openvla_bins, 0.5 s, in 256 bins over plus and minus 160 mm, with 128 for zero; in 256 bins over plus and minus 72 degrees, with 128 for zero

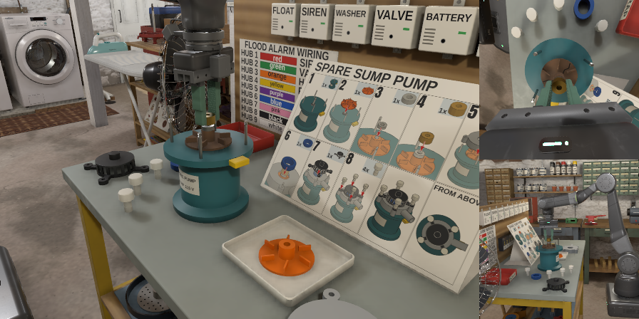R -60 -81 696, 1 91 41, 59 -33 74, 27. Base. Camera 396, -1 -91 -41

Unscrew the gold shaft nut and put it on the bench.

128 126 127 128 75 104 0 128 128 128
